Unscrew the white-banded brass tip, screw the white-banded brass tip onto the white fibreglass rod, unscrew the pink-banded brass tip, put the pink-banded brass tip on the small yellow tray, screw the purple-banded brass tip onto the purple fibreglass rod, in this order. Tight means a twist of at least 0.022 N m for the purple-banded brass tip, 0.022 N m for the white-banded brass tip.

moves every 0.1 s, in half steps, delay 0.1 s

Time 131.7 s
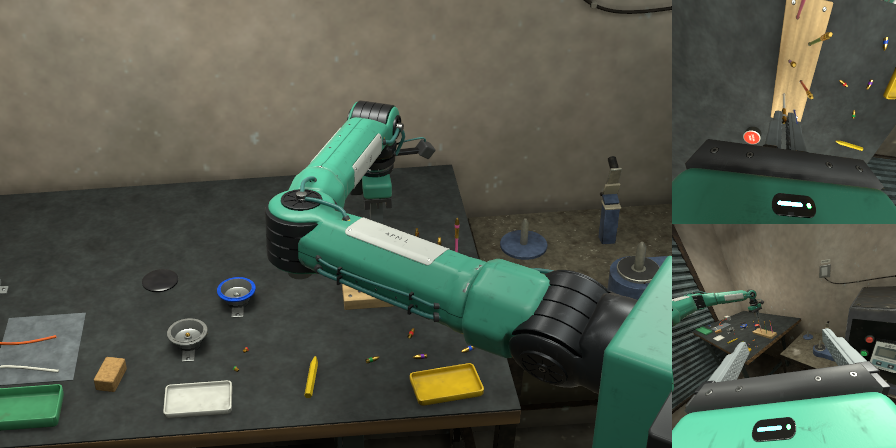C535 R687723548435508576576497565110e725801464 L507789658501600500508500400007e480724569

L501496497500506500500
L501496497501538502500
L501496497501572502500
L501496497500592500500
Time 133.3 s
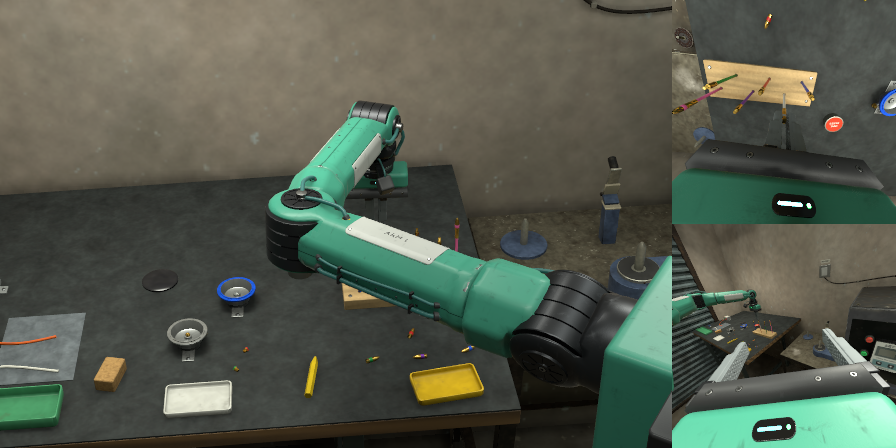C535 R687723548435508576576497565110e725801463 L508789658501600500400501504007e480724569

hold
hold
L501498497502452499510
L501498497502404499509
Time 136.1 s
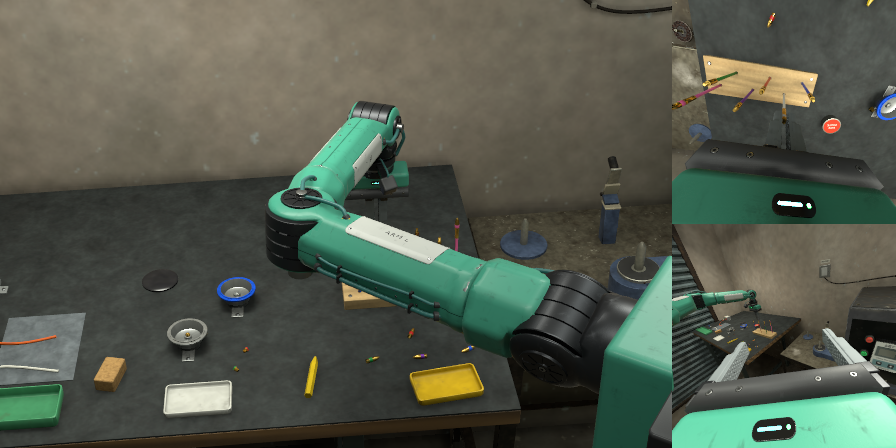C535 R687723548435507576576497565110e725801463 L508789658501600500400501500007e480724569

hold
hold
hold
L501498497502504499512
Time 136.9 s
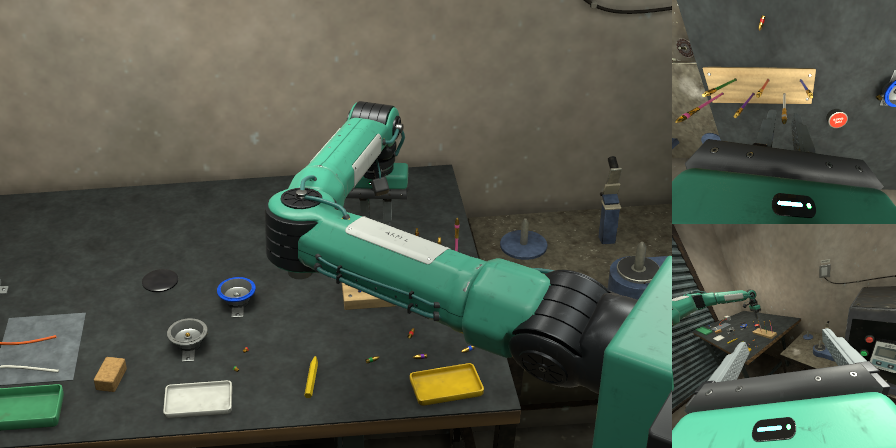C535 R687723548435508576576497565110e725801464 L508789658501600500401501511024e480723569

L500482496
L505470497
L511462495
L528464497500502500500
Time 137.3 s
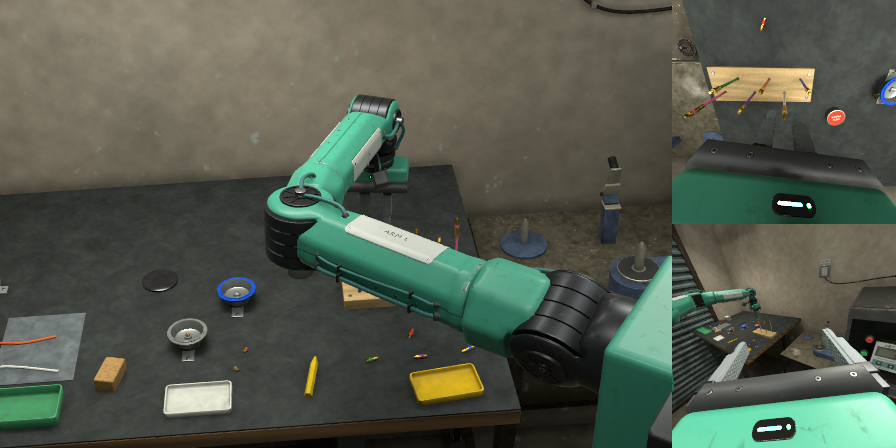C535 R687723548435508576576497565110e725801463 L508785658501600500401501511024e479722568

L547472500500504500500
L568486501500506500500e524558528
L581496502501508502500e532560534
L588500503501508502500
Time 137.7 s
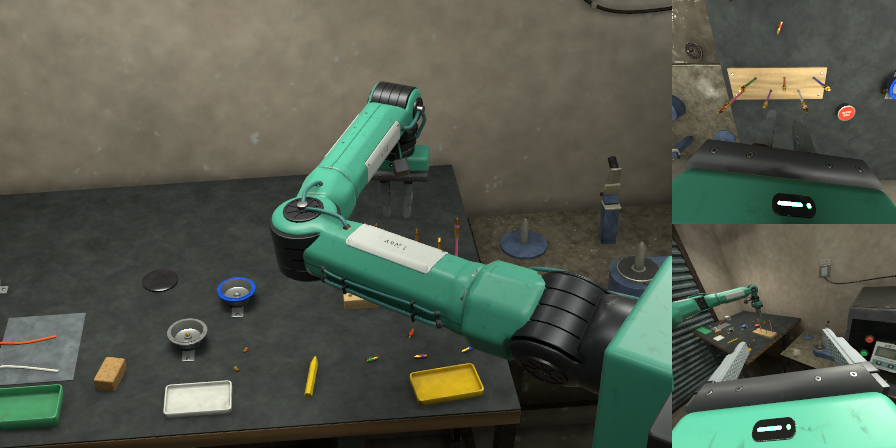C535 R687723548435508576576497565110e725801464 L519781658501600500401501514024e482729571

L589500500500508500500
L584500500500506500500
L575500501500506500500
L557500501
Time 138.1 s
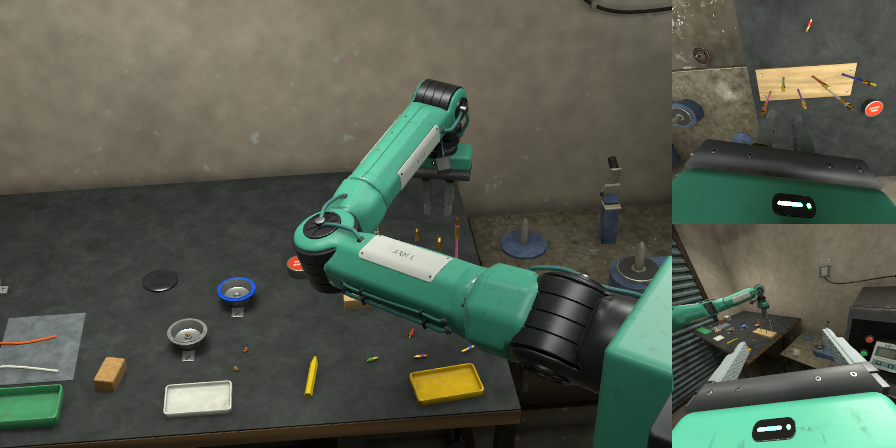C535 R687723548435508576576497565110e725800464 L537781659500600500402500519024e490740578

L535498500500504500500
L515496498
L505496497
hold
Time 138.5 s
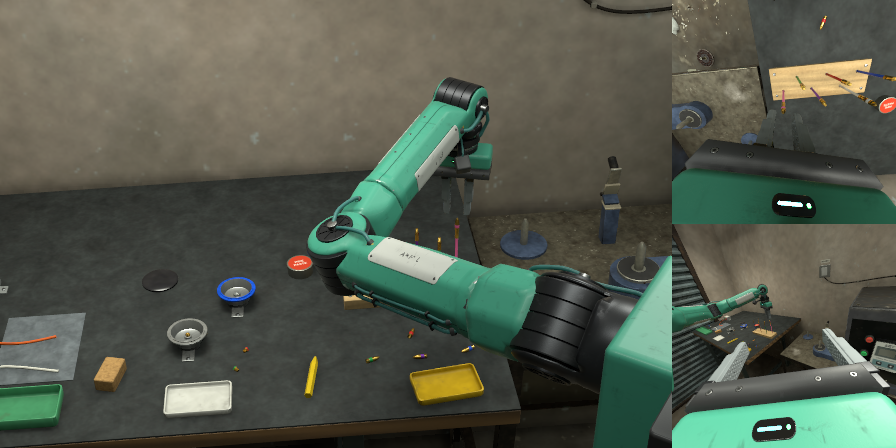C535 R687723548435508576576497565110e725800464 L544781660500600500402500522024e495744582

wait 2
Le497484502
Le491468501
L498496497e491464501
L500498496e494468501
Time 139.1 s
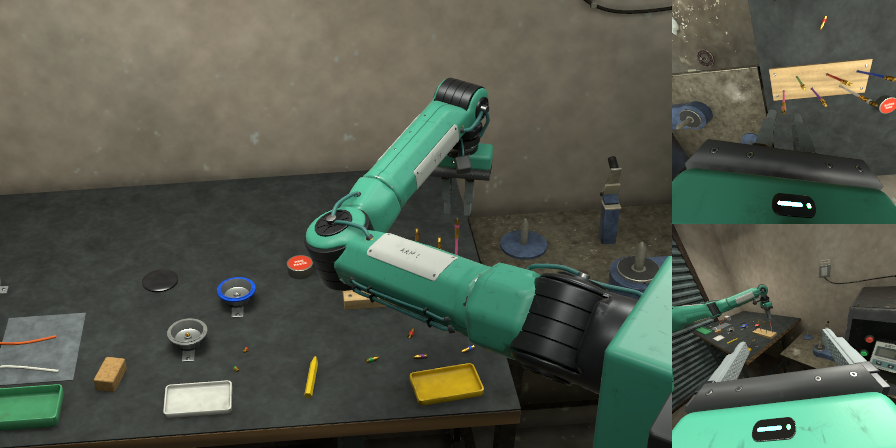C535 R687723548435508576576497565110e725801464 L544781660500600500402500522024e494741582

Le494468501
Le497474502
Le499478503
L501498497e499476503
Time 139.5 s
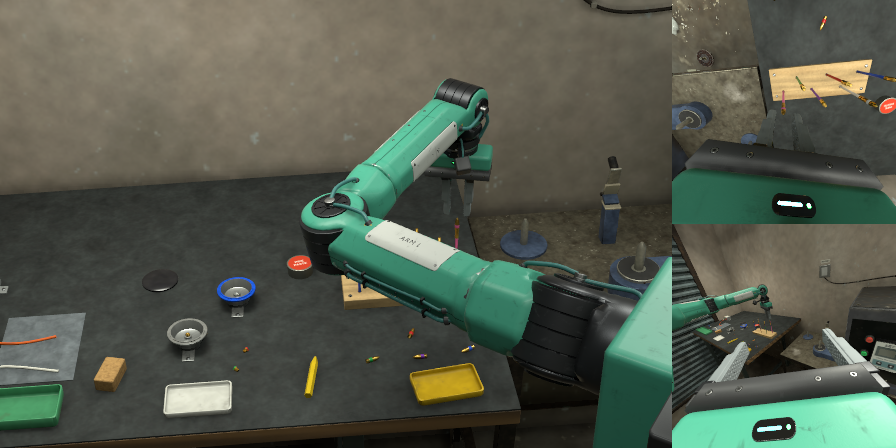C535 R687723548435507576576497565110e725801464 L544781660500600500402500522024e492734582

Le499476503
Le498478501
hold
L501498497e499480503
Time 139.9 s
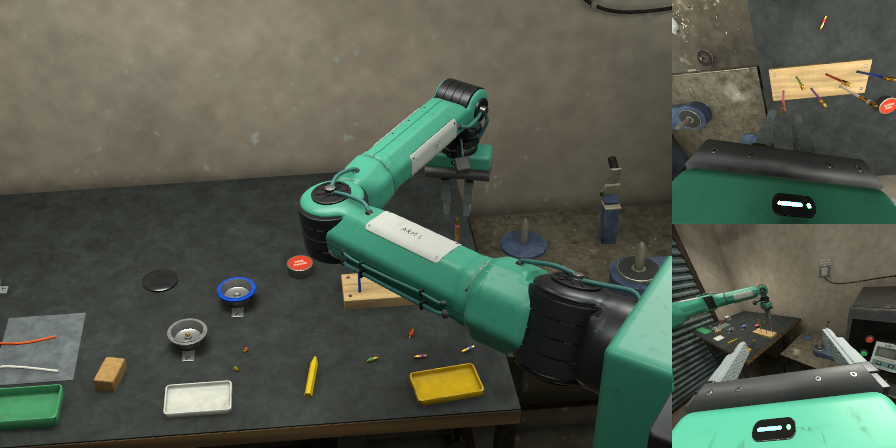C535 R687723548435507576576497565110e725801464 L544781660500600500402500522024e491729581

Le503480505
hold
L500498496
hold
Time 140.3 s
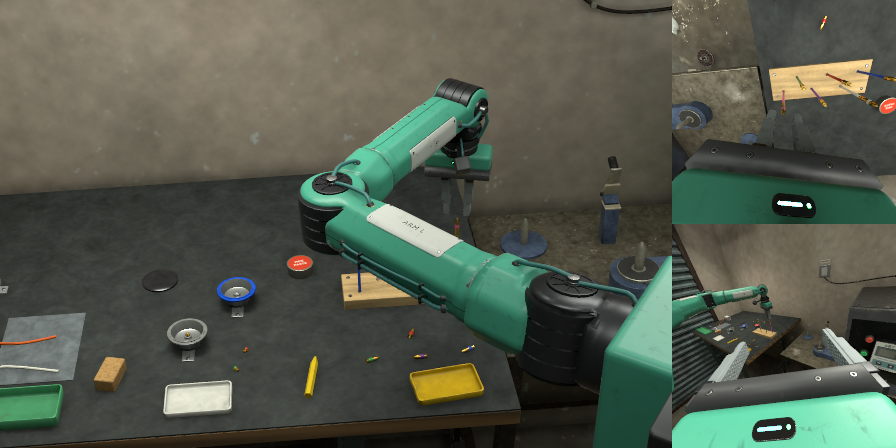C535 R687723548435508576576497565110e725800464 L544781660500600500402500522024e491726581

L501498497500498500500
hold
hold
L502504499500508500496
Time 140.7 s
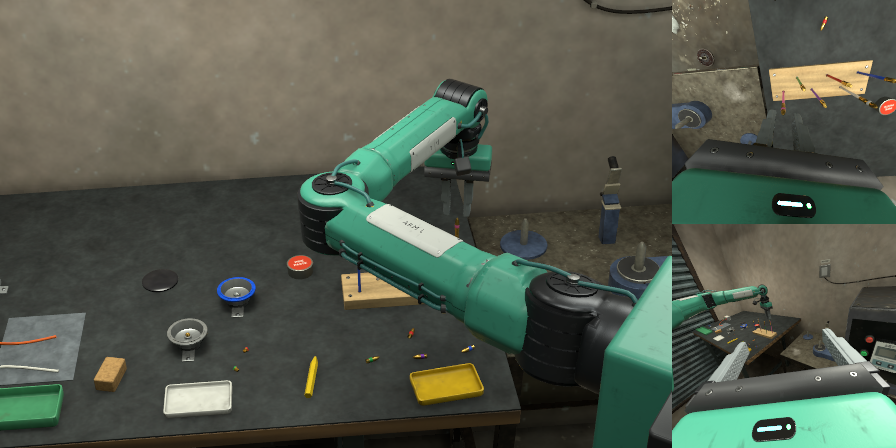C535 R687723548435508576576497565110e725800464 L544781660500600500402500521024e491726582

L502512499500514500500
L502522499500518500500e504496507
L502528499500518500500e505496504
L503522501500514500500e508506505
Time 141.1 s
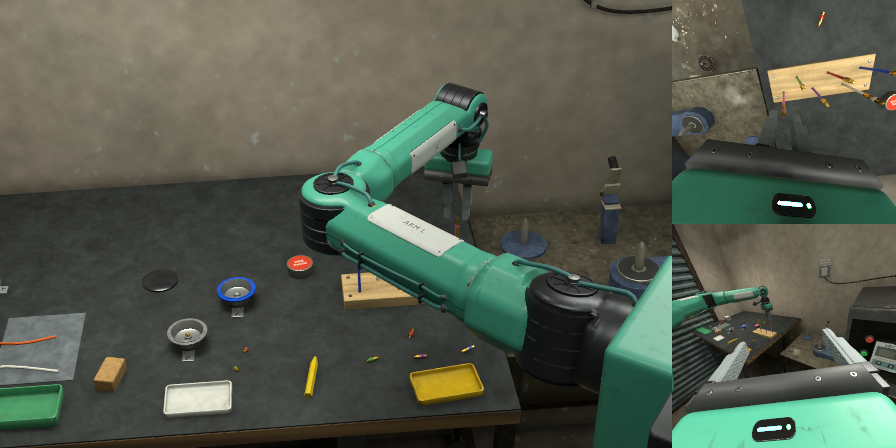C535 R687723548435507576576497565110e725801464 L544785660500600500404500529020e491725582

L503518498500508500480e505508504
hold
hold
hold
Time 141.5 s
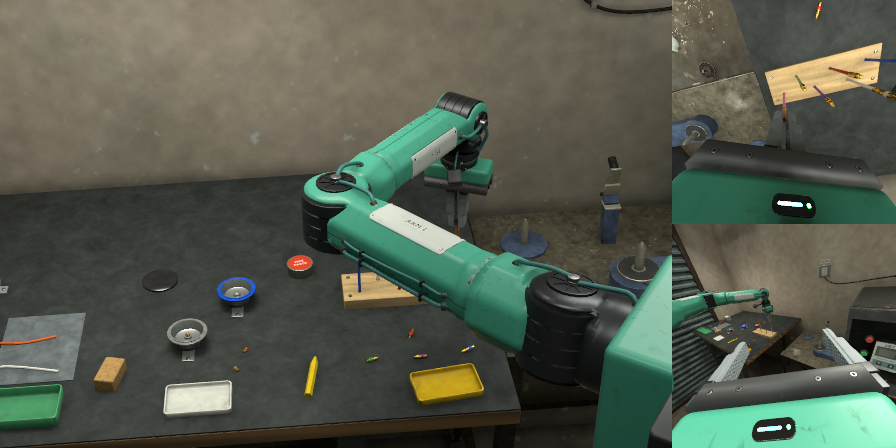C535 R687723548435507576576497565110e725800464 L544788660500600500407500536006e492726582

L500504496500492500500
L500504496499452498500
L500504496499408498500
L501502497498382501500
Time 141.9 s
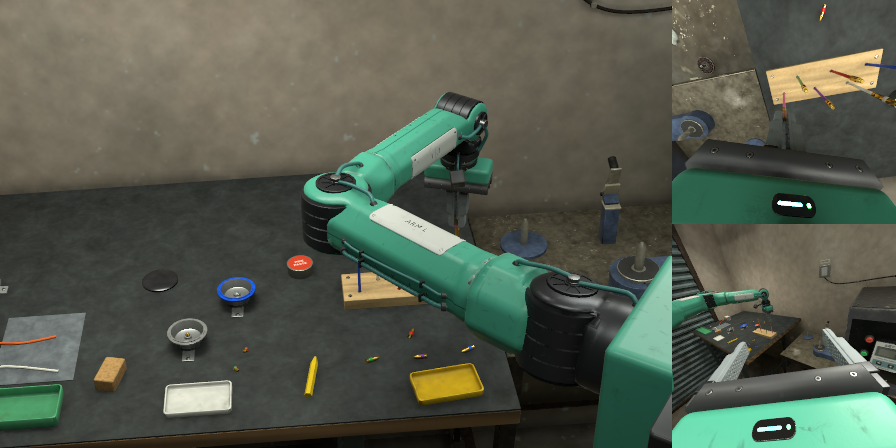C535 R687723548435507576576497565110e725800464 L544788660501600500403500523006e492726582

L501502497498376501500
L502502496500376500500
L502502496502376499500
L502502496499376498500e501496502
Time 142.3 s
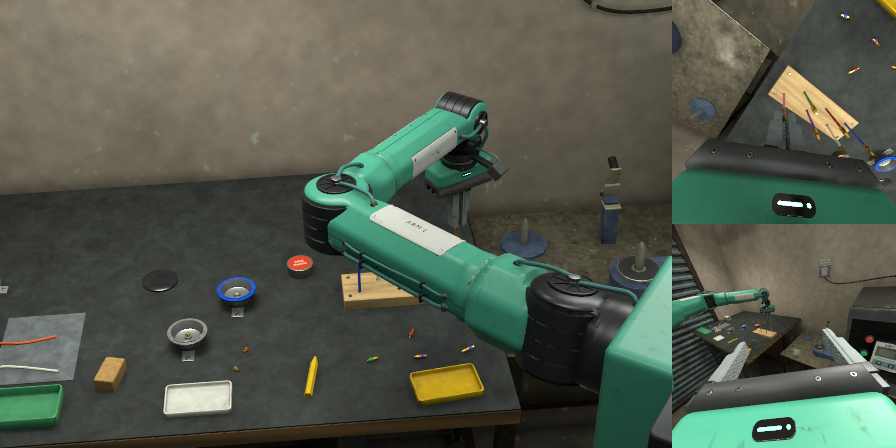C535 R687723548435508576576497565110e725800464 L544788660500600500419500442006e492727582

L502502496499378498500
L502502496500378500500
L502502496500376500500
L502502496500376500500
